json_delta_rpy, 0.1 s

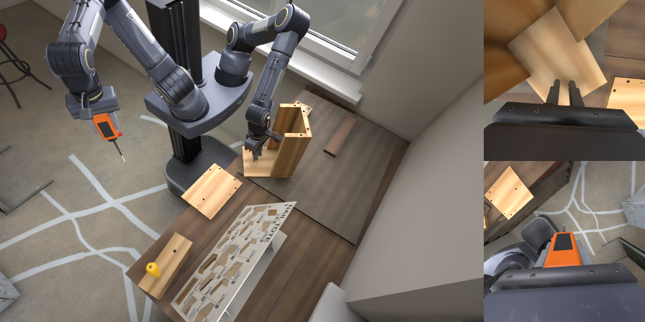R 97 -499 356, 0 0 -100, -50 -87 0, 42. L 401 -108 60, 18 -1 -98, 2 -100 2, 18. Base. Camera 653 -682 970, -26 47 -84, 79 60 9

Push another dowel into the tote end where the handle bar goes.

{"right": {"grip": 0.29}, "left": {"position": {"x": -0.5, "y": 0.2, "z": 3.0}}}
